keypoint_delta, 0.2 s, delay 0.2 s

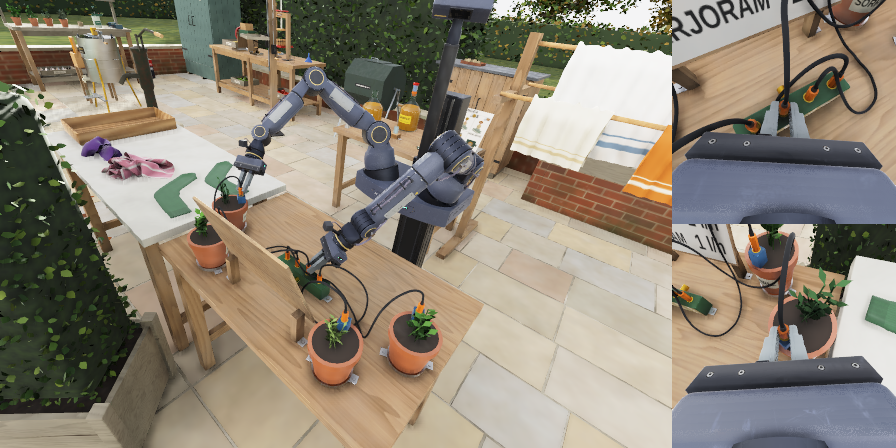R -308 588 1047, -24 70 -68, -95 0 32, 15. L -23 683 739, -69 70 -18, -24 1 97, 15. Base. Camera 759, 5 57 82, 100 -8 0

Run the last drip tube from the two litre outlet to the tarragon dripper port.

R500515500487501506515502496 L500515501504502485498502513 B500500500
